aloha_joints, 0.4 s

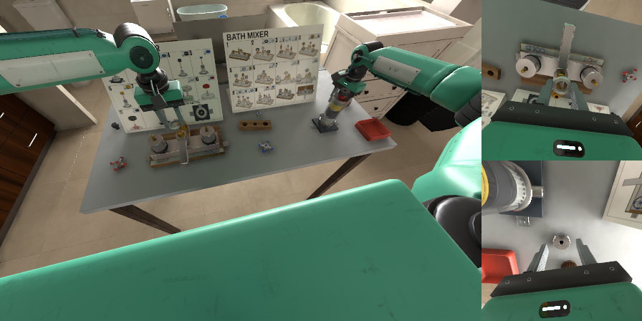R joints 89 67 -98 72 -88 81 -99, 617 -597 36, 0 0 -100, 97 25 0, 58. L joints 105 33 -100 108 101 -84 74, 535 98 159, 1 -1 -100, 0 100 -1, 36. Torso joints 599. Base. Camera 123 -18 525, 52 -13 -85, -24 -97 0
[1.841, 0.573, -1.741, 1.887, 1.767, -1.466, 1.288, 0.33, 1.551, 1.163, -1.708, 1.259, -1.532, 1.419, -1.731, 0.52, 0.599, 0.000, 0.000, 0.000]

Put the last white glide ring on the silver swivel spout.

[1.827, 0.564, -1.747, 1.876, 1.761, -1.462, 1.286, 0.24, 1.551, 1.163, -1.708, 1.259, -1.533, 1.419, -1.731, 0.52, 0.599, 0.000, 0.000, 0.000]
